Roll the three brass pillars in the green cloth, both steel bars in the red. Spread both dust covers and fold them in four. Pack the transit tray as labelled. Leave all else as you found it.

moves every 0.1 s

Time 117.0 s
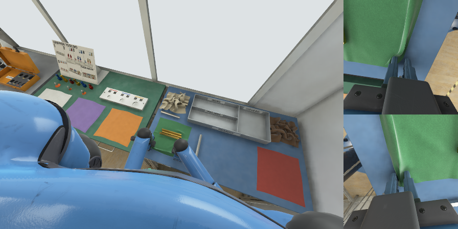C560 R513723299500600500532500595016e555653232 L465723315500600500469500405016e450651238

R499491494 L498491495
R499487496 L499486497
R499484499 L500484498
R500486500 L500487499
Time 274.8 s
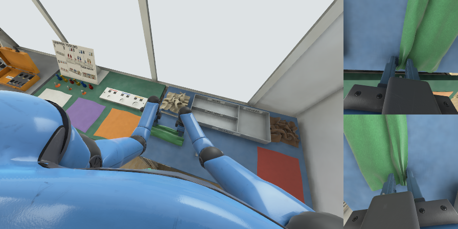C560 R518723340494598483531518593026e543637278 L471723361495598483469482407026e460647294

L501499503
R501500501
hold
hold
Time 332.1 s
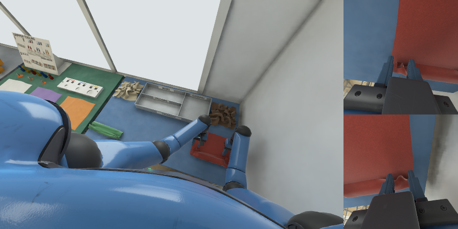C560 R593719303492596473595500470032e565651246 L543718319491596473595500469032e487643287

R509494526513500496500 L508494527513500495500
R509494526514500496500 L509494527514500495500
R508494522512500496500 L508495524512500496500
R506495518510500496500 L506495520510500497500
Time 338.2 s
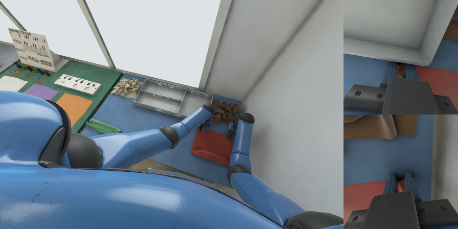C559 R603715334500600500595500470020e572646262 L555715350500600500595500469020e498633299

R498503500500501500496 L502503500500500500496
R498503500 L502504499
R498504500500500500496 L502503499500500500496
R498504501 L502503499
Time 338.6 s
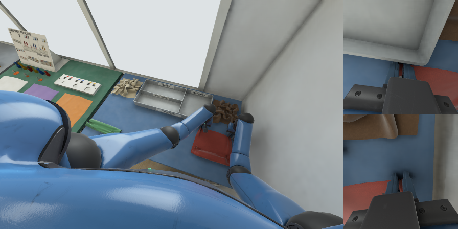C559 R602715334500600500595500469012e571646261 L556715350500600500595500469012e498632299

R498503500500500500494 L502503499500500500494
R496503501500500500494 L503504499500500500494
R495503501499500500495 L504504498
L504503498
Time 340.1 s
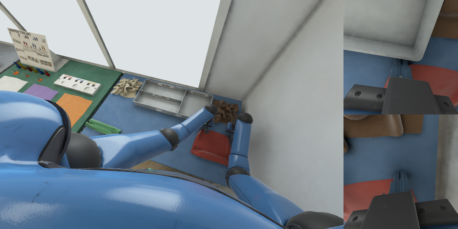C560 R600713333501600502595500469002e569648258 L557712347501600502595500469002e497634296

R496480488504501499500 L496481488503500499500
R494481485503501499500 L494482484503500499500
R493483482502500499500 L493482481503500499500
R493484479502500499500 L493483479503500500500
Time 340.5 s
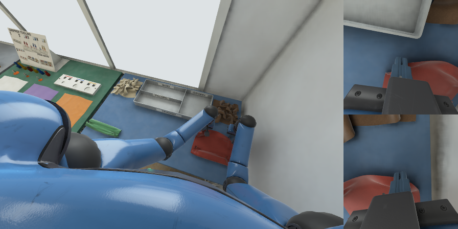C559 R598704328502600507595500468002e566651250 L555704342503600507595499469002e490641289

R494484479502500499500 L493485479502499500500
R494486480 L494486480501500500500
R495490485501500500500 L495490485501500500500
R496494491 L497494490
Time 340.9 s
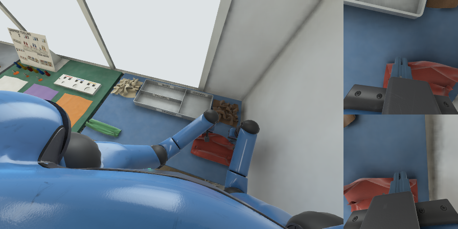C559 R595698319503599510595500468002e563653241 L552698333503599510595500469002e485645282

R498497496 L499497496
R500499499 L499499499500500500500
hold
hold
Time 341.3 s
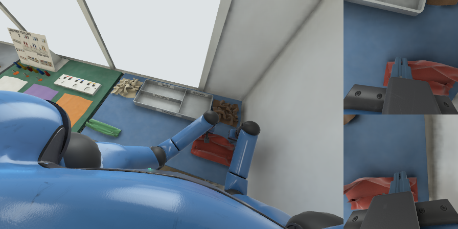C560 R595697318503599510595500468002e562653240 L552697332503599510595500469002e484646281

L500500500
hold
B499499500
B490500500
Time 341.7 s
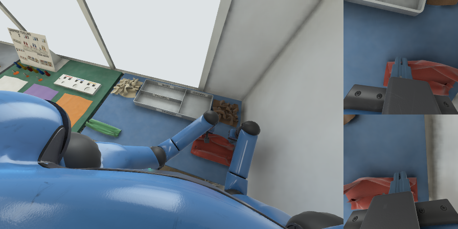C560 R595697318503599510595500468002e562653240 L552697332503599510595500469002e484646281

B475500500
B462501500
B457501501
B460501501
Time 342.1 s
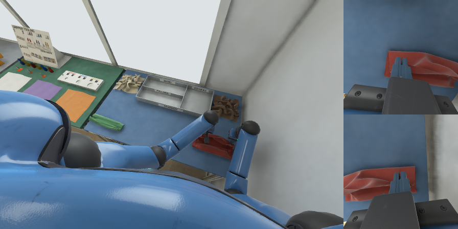C560 R595698318503599509595500468002e562653239 L552698332503599510595500469002e484646280

B473500500
hold
hold
hold
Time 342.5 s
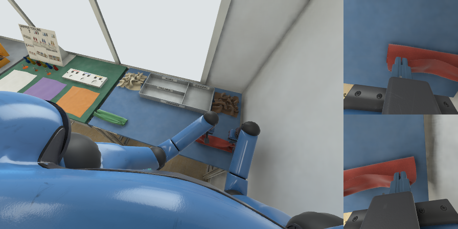C559 R595697319504599510595500468002e563653241 L552697333504599511595500469002e484646282

hold
hold
hold
hold
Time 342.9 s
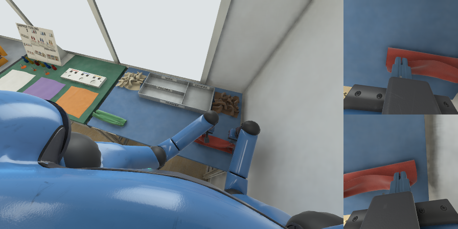C559 R595697319503599510595500468002e562653241 L552697332503599510595500469002e484646282

hold
hold
hold
B500500500
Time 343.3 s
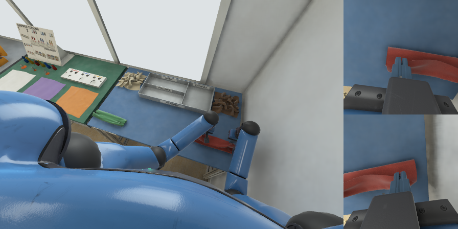C560 R595698318503599510595500468002e562653239 L552698332503599510595500469002e484646280

hold
R499498497 L499498497
R499499496 L499499496
R498500495501500500500 L498500495501500500500
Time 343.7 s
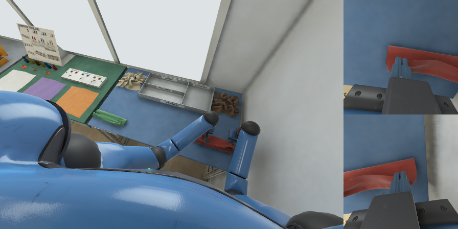C559 R595697318503599510595500468002e562653240 L552697332503599510595500469002e484646281

R497499491502500499500 L497499491502500500500
R495498485502500499500 L495498485502500499500
R493497480502500499500 L493497480502500499500
R493496478503500499500 L492497478503500499500
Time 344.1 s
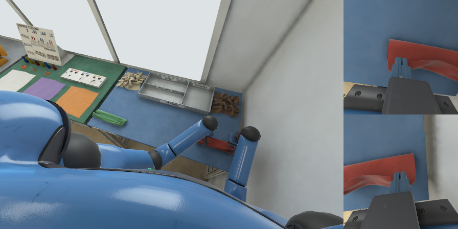C560 R593697311505599513595500468002e559653231 L549697325504599513595500469002e479649276

R493497478503500499500 L493497478503500499500
R493498478503500499500 L493498479503500499500
R493499480503499499500 L493499481503500499500
R494500482503499499500 L494500482503501500500
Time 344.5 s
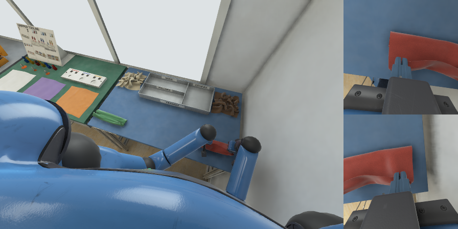C559 R590696302506598518595500469002e553653220 L546696316506598518595500469002e472651270

R494502483503500499500 L495502483503500500500
R495505485503500499500 L495505485503500499500
R496508487503500499500 L495508487503500499500
R496509489503500499500 L497509489503500499500
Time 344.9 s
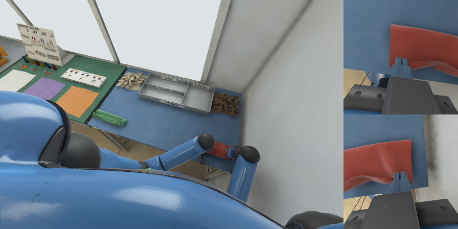C559 R588698296507597523595500469002e549651211 L544698310507597523595500469002e467652266

R496509490503500499500 L497509490502500499500
R497509490503500499500 L496509490502500499500
R497509489503500499500 L496509490503500499500
R496509489503500499500 L497509490503500499500
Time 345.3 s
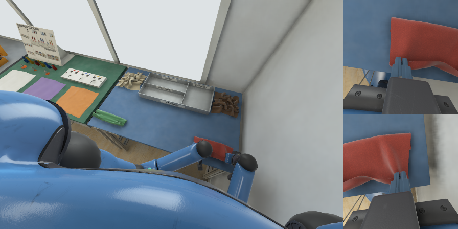C560 R586702291509596527595500469002e545649204 L543702305508596527595500469002e462653263

R496509489503500499500 L497509489503500499500
R497509490503500499500 L497509490503500499500
R497507491502500499500 L497508491502501499500
R497506493502500499500 L497506493502500499500
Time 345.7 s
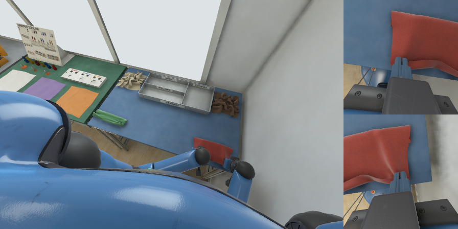C559 R585706286510595531595500469002e541647198 L541706301510595531595500469002e458653262

R499504496 L498504495
R499503497 L499503497
hold
L500500499
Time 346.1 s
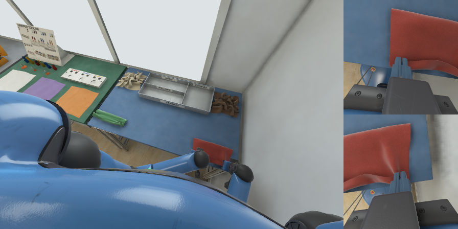C560 R584707285511594532595500469002e540646196 L541707299510594532595500469002e457653261

hold
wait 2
L500500500501500500500
L499500500
hold
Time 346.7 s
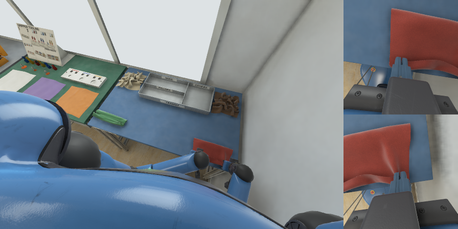C560 R584707285511594532595500469002e540646196 L541707299510594533595500469002e457653261

hold
R501502500 L500502501
R501505500 L500504501
R501507501 L500507502
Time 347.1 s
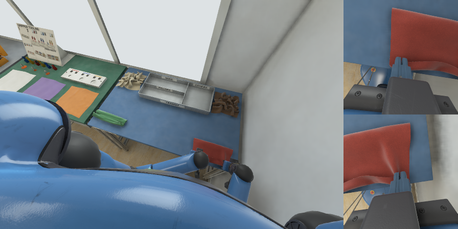C559 R584708285510594532595500469002e540646197 L541708299510594533595500469002e457653261

R502509501 L499509502
R502509501 L499510502
R502508500500500500510 L498508502500500500510
R502505500501500500509 L498505501500500500509
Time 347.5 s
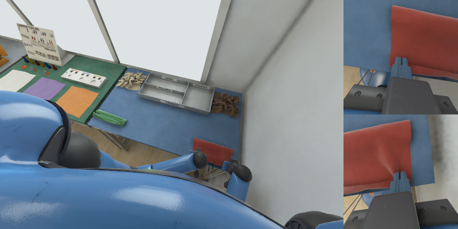C560 R585712286510594532595500469002e540646198 L540712300510594533595500469002e457653261

R502503499500500500520 L497502500500500500520
R503501497 L497501500
R503500497 L496500500
R501500495 L496500497499500500500
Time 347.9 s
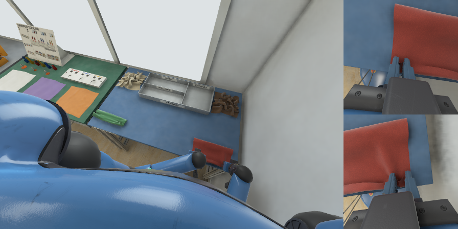C559 R586713285510594532595500469022e539646199 L539713300510594533595500469017e455653261

R499500494499500500500 L496500494
R498500493 L497500494499500500500
R498499494 L498500495
L499500496
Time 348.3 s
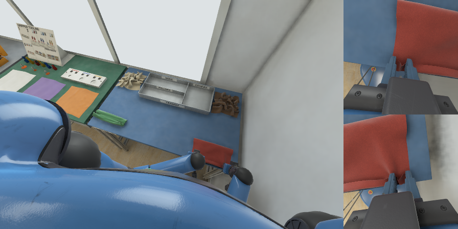C559 R586713282510594531595500469022e537645197 L537713298511594531595500469022e454654260

L500500498
hold
hold
hold
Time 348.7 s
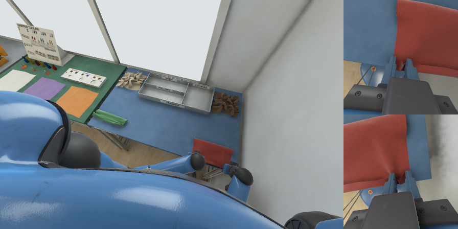C560 R586713282510594531595500469022e537645197 L537713298510594531595500469022e454653260

hold
hold
hold
hold
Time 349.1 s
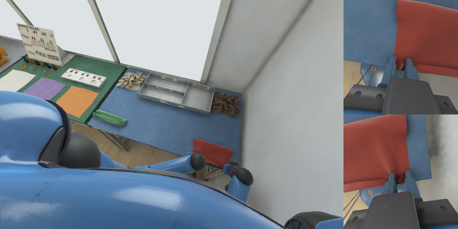C559 R586713282510594531595500469022e537645197 L537713298510594531595500469022e454653260

hold
hold
R500498500499500501500 L500497500499500501500
R500494500498500501500 L500494501498500501500
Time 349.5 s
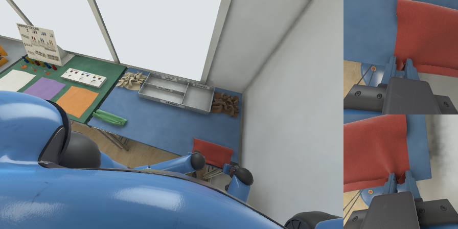C559 R586712282510595531595500469022e537645197 L537712298510595531595500469022e454653260

R500489502497500501500 L499489502497500501500
R500485503496500501500 L499485503496501501500
R499484503495500501500 L498483505496503502500
R498484504495500502509 L497484507495505503500
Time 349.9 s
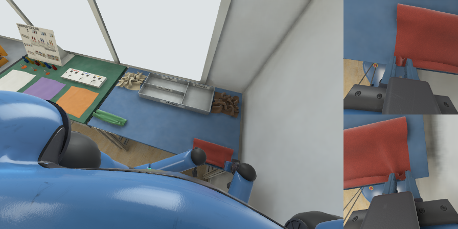C559 R585707283509596525595500469022e540647199 L537706299509596525594500467022e455653261

R497488507495500502500 L496488509495508503500
R497493509495500502517 L496492512496511503506
R496496509495500502500 L495495514496514503500
R495498509495500502518 L495497515496516503500
